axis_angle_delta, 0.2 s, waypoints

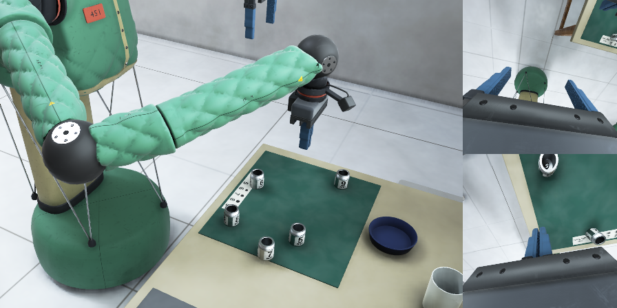R 837 -158 60, 0 0 -100, 0 -100 0, 2. L 641 3 244, 0 0 -100, 0 -100 0, 110. Camera 1094 -1046 663, -36 73 -58, 89 46 2

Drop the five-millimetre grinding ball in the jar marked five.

right position: 3.5 -10.4 0.4; rotation: -0.07 -1.00 0.05 0.2; gripper: 0.0
left position: 0.0 -0.1 0.0; rotation: -0.42 -0.89 -0.18 0.1
